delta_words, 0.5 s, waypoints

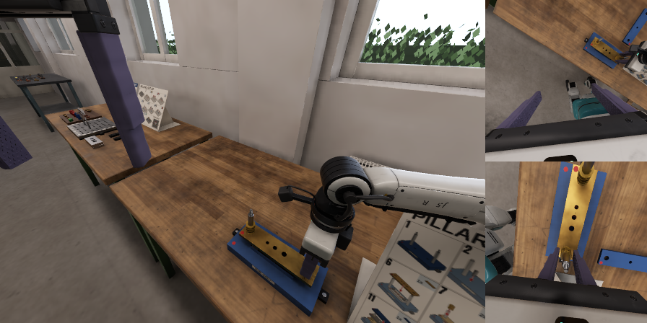R 159 436 215, 0 100 0, 57 0 82, 34. L -183 99 165, 0 100 0, 100 0 2, 128. Base. Camera 528, 0 55 84, 100 0 0

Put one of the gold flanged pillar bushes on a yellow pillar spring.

R right 7 up 81 away 6 B500500500
